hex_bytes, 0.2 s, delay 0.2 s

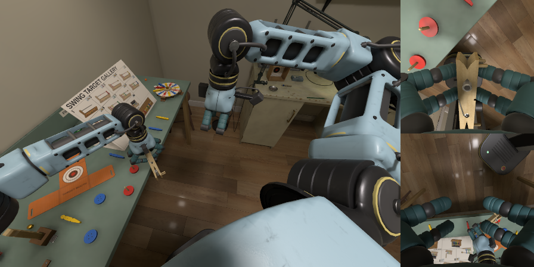R 48 303 283, 0 100 0, -31 0 -95, 35, tips 19 -26 110, 19 26 110, -19 26 110, -19 -26 110. L -204 508 300, 0 100 0, 84 0 54, 16, tips 19 16 109, 19 -16 109, -19 -16 109, -19 16 109. Base. Head -32 50. Camera 620, 0 77 64, 100 0 0

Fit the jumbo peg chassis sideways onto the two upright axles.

800800800800800800AF08008008008008008008008008008008008007EC70F8DE805800A01FBF800800800800800800800800800800800800800800800800800
